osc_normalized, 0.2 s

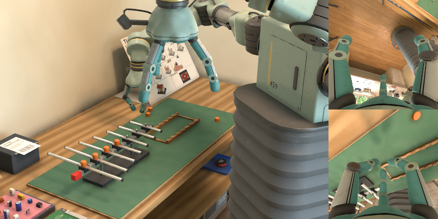R 287 -618 106, 0 0 -100, -91 41 0, 25, tips 0 -20 146, 18 10 147, -18 10 147. L 525 226 535, 0 0 -100, 0 -100 0, 142, tips 0 82 147, 71 -41 147, -71 -41 147. Base. Camera 911 1122 906, -35 -85 -40, -92 38 1

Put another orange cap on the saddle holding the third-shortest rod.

[-0.165, -0.242, -0.083, 0.000, 0.000, 0.000, 0.64, 0.000, 0.000, 0.000, 0.000, 0.000, 0.000, 0.000, 0.000, 0.000, 0.002, -0.002, -0.001, 0.000, 0.000, 0.000, -1.00, 0.000, 0.000, 0.000, 0.000, 0.000, 0.000, 0.000, 0.000, 0.000, 0.000, 0.000, 0.000]
